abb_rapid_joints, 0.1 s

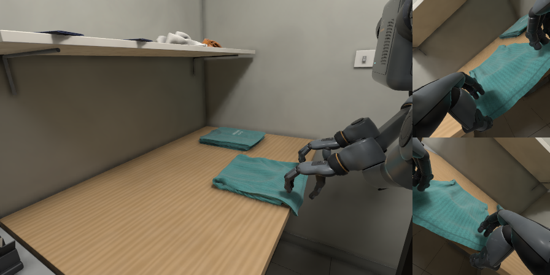R joints -34 32 -54 113 -67 -52 90, 277 -97 855, 24 -2 -97, 96 -9 25, 50, tips 17 13 123, 27 79 125, 6 80 124, -16 80 121. L joints 8 55 -92 117 -48 -69 110, 292 104 849, 24 -2 -97, -97 8 -24, 50, tips 17 -13 124, 27 -80 125, 6 -80 125, -16 -80 121. Torso joints 799. Base. Camera 255 826 1251, 45 -84 -31, -89 -46 -3
T_ROB_R: MoveAbsJ [-34.1,32.4,-54.5,113.4,-66.7,-52.5,90.2], vmax, fine, tool0;
T_ROB_R: g_MoveTo 49.8;
T_ROB_R: Set_thumb [17.0,13.3,123.5];
T_ROB_R: Set_index [26.5,79.4,124.8];
T_ROB_R: Set_middle [5.6,79.8,124.4];
T_ROB_R: Set_ring [-15.6,80.1,120.9];
T_ROB_L: MoveAbsJ [8.3,55.4,-91.8,117.1,-48.3,-68.9,110.2], vmax, fine, tool0;
T_ROB_L: g_MoveTo 50.4;
T_ROB_L: Set_thumb [16.9,-13.2,123.6];
T_ROB_L: Set_index [26.6,-80.0,124.7];
T_ROB_L: Set_middle [5.6,-80.3,124.9];
T_ROB_L: Set_ring [-15.5,-79.9,120.9];
Set_torso [799.5];
Set_base [0.0,0.0,0.0];

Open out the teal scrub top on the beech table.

T_ROB_R: MoveAbsJ [-33.7,32.6,-54.4,111.6,-69.4,-51.5,93.7], vmax, fine, tool0;
T_ROB_R: g_MoveTo 50.1;
T_ROB_R: Set_thumb [16.7,13.0,123.4];
T_ROB_R: Set_index [26.6,79.7,124.7];
T_ROB_R: Set_ring [-15.1,80.0,120.9];
T_ROB_L: MoveAbsJ [7.9,54.6,-92.0,115.1,-50.8,-68.8,112.0], vmax, fine, tool0;
T_ROB_L: g_MoveTo 50.8;
T_ROB_L: Set_thumb [17.0,-12.9,123.6];
T_ROB_L: Set_index [26.5,-79.4,125.5];
T_ROB_L: Set_ring [-15.2,-80.7,120.6];
